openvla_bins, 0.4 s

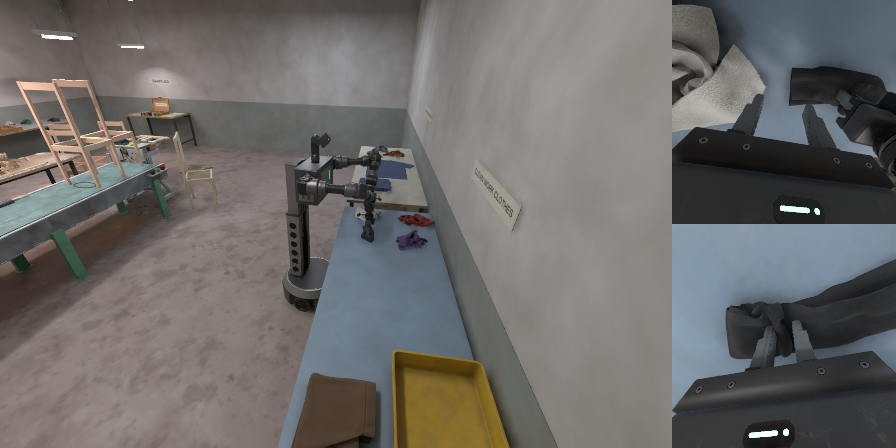R 248 68 2188, -4 93 36, 18 -35 92, 24. L 265 -75 2290, -3 94 34, -11 34 -93, 55. Base. Camera 1180, 2 -86 -50

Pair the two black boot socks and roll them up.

128 125 126 129 128 128 55 129 126 130 130 127 127 121 128 128 128
